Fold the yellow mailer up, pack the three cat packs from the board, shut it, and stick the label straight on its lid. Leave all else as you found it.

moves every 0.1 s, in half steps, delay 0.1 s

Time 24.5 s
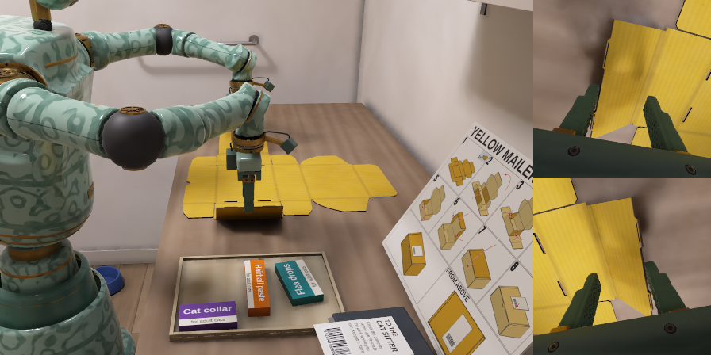C523 R489618495499600509507509401051e448560432 L483620611501600491507491401052e421557653

R497488519 L499488482
R499498504 L499496494
R499506482 L499500508
R500512462 L497502521
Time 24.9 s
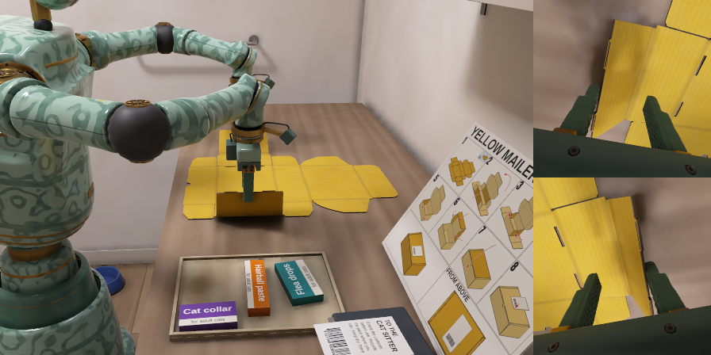C523 R489615499499600509507509401051e449559434 L483617608501600491507491401051e422555652

R501516451 L495506535
R501516453 L496508543
R502508471 L497504531
L498500510
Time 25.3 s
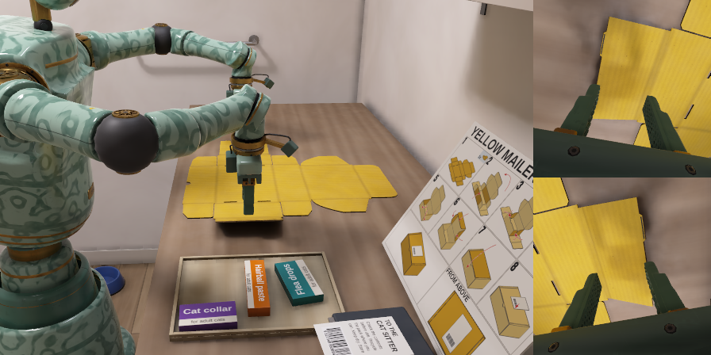C523 R489619489499600510507510401050e445561427 L483618615501599490507490401050e419557655

hold
R498500498
R499502496 L500502500
R501516490 L499522504
